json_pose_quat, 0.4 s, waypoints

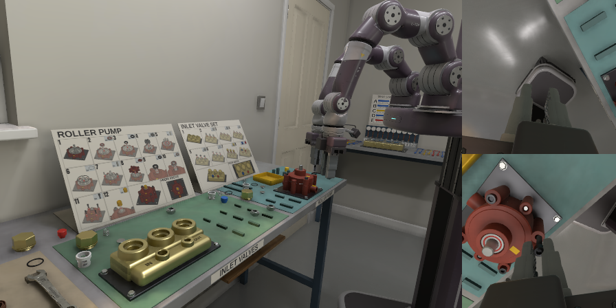R 415 60 128, 1 0 -100, -84 -55 -1, 12. L 382 332 151, 0 -1 -100, 42 -91 1, 19. Base. Camera 453 1260 378, 26 -94 -20, -96 -28 5
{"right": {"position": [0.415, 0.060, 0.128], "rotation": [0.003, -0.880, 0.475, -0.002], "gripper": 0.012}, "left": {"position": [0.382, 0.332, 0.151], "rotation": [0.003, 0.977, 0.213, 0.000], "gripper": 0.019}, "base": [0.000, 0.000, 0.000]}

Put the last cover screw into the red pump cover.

{"right": {"position": [0.413, 0.068, 0.128], "rotation": [0.005, -0.880, 0.474, 0.000], "gripper": 0.000}, "left": {"position": [0.382, 0.331, 0.151]}}
